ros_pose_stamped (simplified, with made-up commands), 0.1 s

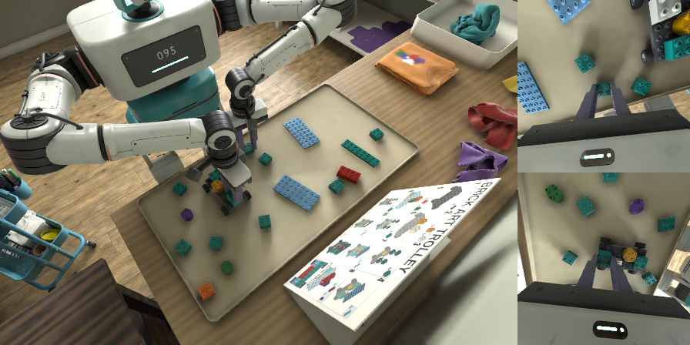R 438 -20 76, 0 0 -100, -100 -8 0, 30. L 292 116 25, 0 0 -100, -12 -99 0, 30. Base. Camera 804 -149 761, -47 27 -84, 56 83 -5
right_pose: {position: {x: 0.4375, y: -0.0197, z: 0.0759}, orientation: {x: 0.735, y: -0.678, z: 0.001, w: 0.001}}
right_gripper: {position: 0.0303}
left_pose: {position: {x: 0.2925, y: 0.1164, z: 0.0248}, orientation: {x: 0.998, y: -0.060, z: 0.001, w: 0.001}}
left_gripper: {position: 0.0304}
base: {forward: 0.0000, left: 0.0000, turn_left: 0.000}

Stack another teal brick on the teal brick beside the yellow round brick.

right_pose: {position: {x: 0.4370, y: -0.0198, z: 0.0754}, orientation: {x: 0.735, y: -0.678, z: -0.002, w: -0.002}}
right_gripper: {position: 0.0483}
left_pose: {position: {x: 0.2931, y: 0.1165, z: 0.0238}, orientation: {x: 0.998, y: -0.060, z: 0.002, w: 0.001}}
left_gripper: {position: 0.0207}
